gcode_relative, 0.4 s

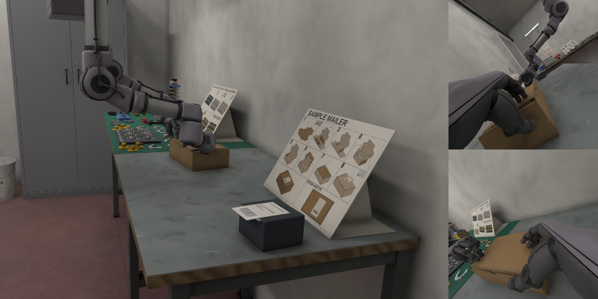R 391 -87 101, -5 88 -47, 100 7 1, 73, tips 15 2 125, 24 91 125, 5 89 125, -11 41 66, -27 37 60. L 389 122 75, 2 -66 -75, -6 75 -66, 45, tips 15 -17 124, 23 -77 126, 5 -77 125, -11 -40 66, -27 -37 59. Base. Camera -159 -1442 420, 43 87 -23, 90 -44 3

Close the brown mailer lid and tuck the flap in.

T1 G91 G1 X-1.9 Y0.0 Z-9.1 A0.1 B-3.2 C0.2 S72.0
T1 M100 (middle) 0.0 0.5 0.9
T2 G91 G1 X0.8 Y-0.1 Z-8.1 A0.1 B-2.6 C-1.0 S44.6
